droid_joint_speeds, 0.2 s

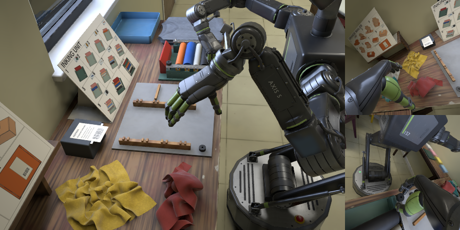R joints 97 46 -92 101 132 -86 -82, 375 -140 93, 1 1 -100, -72 69 0, 32, tips 15 24 124, 24 70 126, 7 70 126, -10 41 66, -21 39 59. L joints 125 75 -75 97 83 -107 31, 401 448 328, 1 0 -100, -97 -25 -1, 96, tips 15 12 123, 21 -106 124, 4 -106 125, -13 -107 122, -28 -104 102. Torso joints 287. Base. Camera 347 999 829, 14 -72 -67, -99 -15 -5

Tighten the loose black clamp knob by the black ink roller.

[0.00, -0.02, -0.01, -0.01, 0.00, 0.01, 0.00, 0.67, 0.000, 0.000, 0.000, 0.000, 0.000, 0.000, 0.000, 0.000, 0.000, 0.000, 0.000, 0.000, 0.000, 0.000, 0.000, 0.00, 0.00, 0.00, -0.01, 0.00, 0.01, -0.01, 0.00, 0.000, 0.000, 0.000, 0.000, 0.000, 0.000, 0.000, 0.000, 0.000, 0.000, 0.000, 0.000, 0.000, 0.000, 0.000, 0.000, 0.000, 0.000, 0.00]
